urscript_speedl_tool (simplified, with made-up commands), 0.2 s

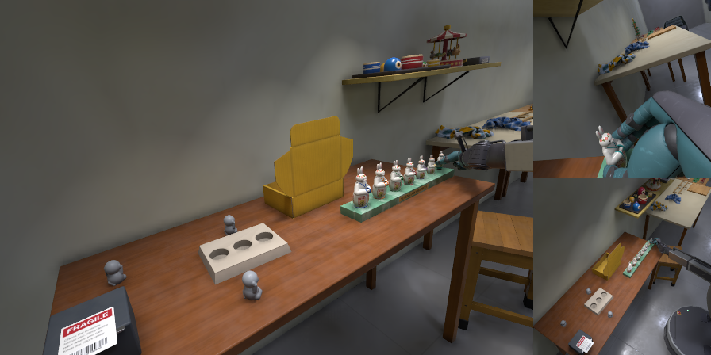R 656 352 1010, -38 46 80, 90 -2 44, 23, tips 14 23 122, 23 63 123, 7 60 123, -7 29 64, -17 31 56. Base. Camera 415, -3 33 94, 99 10 0

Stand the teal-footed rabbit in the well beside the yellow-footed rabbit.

speedl(in_tool([-0.022, -0.002, 0.009, -0.03, -0.07, -0.03]), a=5)
rq_move(233)
set_thumb([0.000, 0.000, 0.000])
set_index([0.000, 0.000, 0.000])
set_middle([0.000, 0.000, 0.000])
set_ring([0.000, 0.000, 0.000])
set_little([0.000, 0.000, 0.000])
set_base([0.000, 0.000, 0.00])
